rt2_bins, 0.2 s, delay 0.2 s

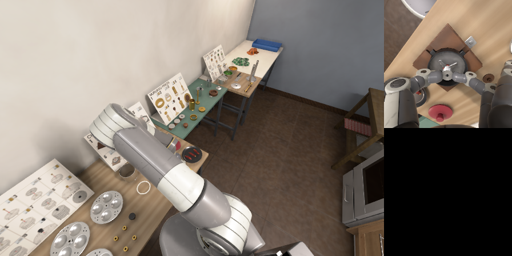R 496 18 56, 0 -1 -100, 30 95 0, 17, tips 0 -22 156, 30 120 161, 0 18 158, -30 117 163. Base. Camera 10 122 976, 61 -30 -74, -44 -90 0

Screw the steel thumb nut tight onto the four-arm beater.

0 128 128 128 127 128 57 251 128 128 128 128 127 128 128 127 128 128 127 129 128 128 128
